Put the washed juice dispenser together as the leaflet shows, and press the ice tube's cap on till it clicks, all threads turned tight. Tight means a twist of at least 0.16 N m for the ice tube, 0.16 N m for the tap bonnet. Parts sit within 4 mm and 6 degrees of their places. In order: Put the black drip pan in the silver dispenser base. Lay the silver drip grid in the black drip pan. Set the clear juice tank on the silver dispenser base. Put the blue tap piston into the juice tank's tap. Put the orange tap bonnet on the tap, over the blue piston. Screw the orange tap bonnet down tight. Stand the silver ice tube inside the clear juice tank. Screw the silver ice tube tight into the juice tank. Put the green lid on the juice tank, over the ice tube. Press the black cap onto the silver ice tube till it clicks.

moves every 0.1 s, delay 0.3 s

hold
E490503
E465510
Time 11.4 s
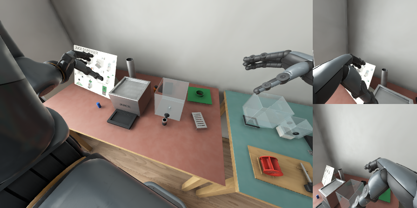C547 R573546325423558526512473596096t517487622i529606624m506607625r482607621e619581222 L434557355541566563555538425096t517513622i529394624m506393625r482393621e471474270 E527547

E434519
E412526
E408527
E428521
hold
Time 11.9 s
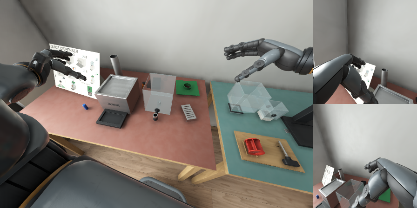C550 R556545337420558513496473596096t517487622i529606624m506607625r482607621e619580243 L413556343529566569567538436096t517513622i529394624m506393625r482393621e465473265 E518550

hold
hold
hold
hold
hold
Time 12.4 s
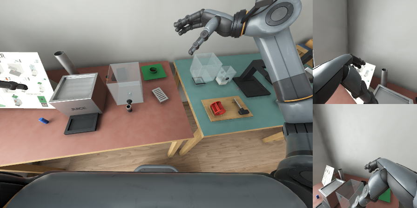C555 R522543350419558488467473591096t517487622i529606624m506607625r482607621e610579279 L384555314507566575583538459096t517513622i529394624m506393625r482393621e456472254 E500555

hold
R500499500 L500499500
R500495500e500495500 L500495500e500495500
R500490500e500490500 L500490500e499490500
R500485499e500485499 L500485500e499484501
R500481499e500481500 L500481499e500481500
R500476500e500477501 L500476499e503480498
R500473500e500476503 L500474500e506480496
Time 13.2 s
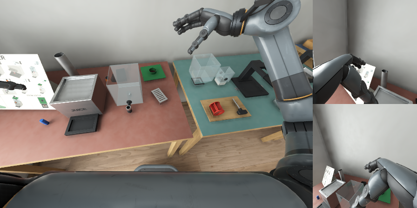C555 R521543351419558488467473590096t517487622i529606624m506607625r482607621e610579279 L384554313507566575583538459096t517513622i529394624m506393625r482393621e456472254 E500555

R500476500e500478502 L500476500e504480498
R500480500e500480500 L500479500e500480500
R500481500e500480499 L500480500e499479500
R500481500e500480499 L500481500e498479501
R500480500e500480500 L500480500e499479501
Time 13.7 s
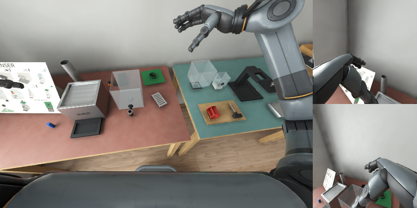C555 R521541351419558488467473590096t517487622i529606624m506607625r482607621e610579280 L384553313507566575583538459096t517513622i529394623m506393625r482393621e458473253 E500555

R500479500e500480500 L500479500e500480500
R500479500e500479500 L500479500e501480499
R500480500e500480500 L500480500e499480500
R500480500e500480500 L500480500e499480501
R500480500e500480499 L500480500e499480501
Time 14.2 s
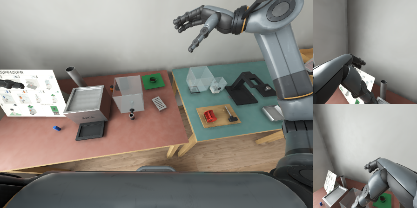C555 R521541351419558488467473590096t517487622i529606624m506607625r482607621e610578280 L384553313507566575583538459096t517513622i529394623m506393625r482393621e458472253 E500555

R500481500e500480499 L500481500e499480501
R500480499e500480500 L500480500e499480500
R500479499e500480500 L500480500e500480500
R500481500e500481500 L500481499e499480500
R500481500e500480500 L500481499e499480500
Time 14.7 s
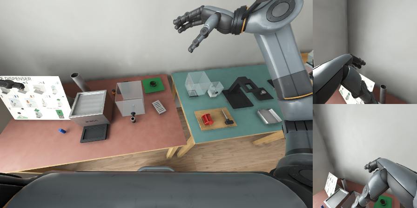C555 R521542351419558488467473590096t517487622i529606624m506607625r482607621e610579280 L384553313507566575583538459096t517513622i529394624m506393625r482393621e458473253 E500555

R500481500e500481499 L500481500e499480501
R500484500e500482498 L500484500e496480503
R500490500e500487498 L500489500e494484504
R499495500 Le497492502
hold
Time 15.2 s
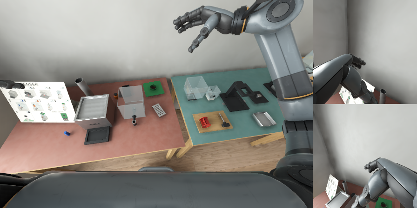C555 R522542351419558488467473590096t517487622i529606624m506607625r482607621e610579280 L384553313507566575583538459096t517513622i529394623m506393625r482393621e458473253 E500555

R500499500
hold
hold
hold
hold
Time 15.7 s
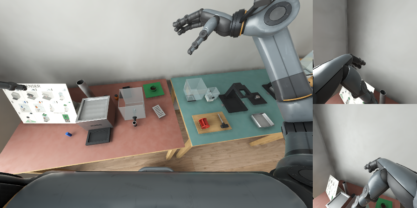C555 R521543351419558488467473590096t517487622i529606624m506607625r482607621e610579279 L384555313507566575583538459096t517513622i529394623m506393625r482393621e456472254 E500555

R498497498499499502500
R497494496497499504500
R496491494495498507500e501499499 L500499500
R495487492493497510500e502498498
R495484490491497512500e502499498
R495480488489496514500e501500499
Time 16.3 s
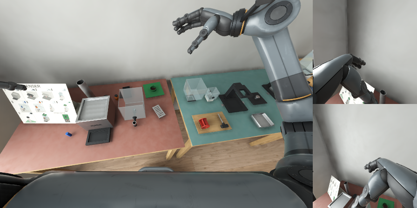C555 R521542350418555486467474591096t517487622i529606624m506607625r482607621e609579279 L384555313507566575583538459096t517513622i529394623m506393625r482393621e456472254 E500555

R495477487487495517500e501500498
R497473488484495519500e501500498
R500471489481494520500e501500498
R502469491479493522500e501501498
R506468494476493524500e501501497
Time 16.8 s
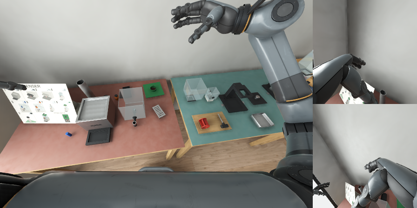C555 R518531343409530472466483592096t517487622i529606624m506607625r482607621e610578278 L384555313507566575583538459096t517513622i529394623m506393625r482393621e456472254 E500555

R510467499473492525500e502501497
R514468504470491526500e501501498
R518471510467490526500e502501497
R521476516464489526500e502500496
R523481523462489527500e502500496
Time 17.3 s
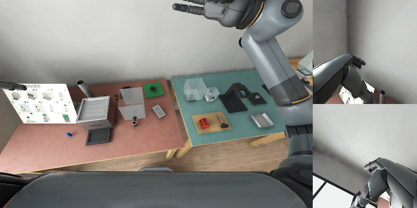C555 R520512339413475458456507589096t517487622i529606624m506607625r482607621e611578277 L384555313507566575583538459096t517513622i529394623m506393625r482393621e456472254 E500555

R523488530460488527500e502501496
R523498536458487527500e501501497
R522507540456486527500e502501496
R520517542454485526500e502501496
R516527542453485526500e502500496
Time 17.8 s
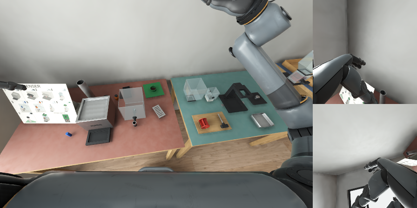C555 R533498350447417483428533561096t517487622i529606624m506607625r482607621e612578276 L384555313507566575583538459096t517513622i529394623m506393625r482393621e456472254 E500555

R513535541452486526500e502500496
R511544540449487526500e502500496
R511552538445488527500e502500496
R512558532442490526500e502500496
R511557520445493523500e502501496
